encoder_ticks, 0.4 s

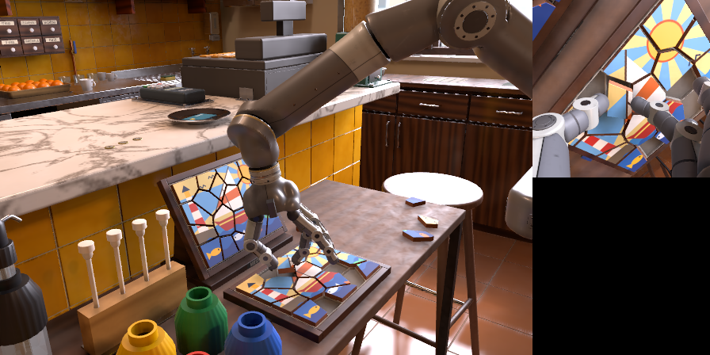R joints -60 52 -31 82 4 76 141, 506 387 53, -14 -12 -98, -74 -65 19, 26, tips 0 -28 175, 30 94 176, 0 22 177, -30 95 176. Torso joints 708. Base. Camera -15 1039 517, 62 -71 -33, -76 -65 -3
1360,2639,1700,2976,2096,2918,3657,26,0,-28,175,30,94,176,0,22,177,-30,95,176,708,0,0,2048

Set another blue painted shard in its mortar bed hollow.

1362,2647,1704,2977,2102,2906,3655,12,0,-20,173,30,94,176,0,12,174,-30,95,176,708,0,0,2048
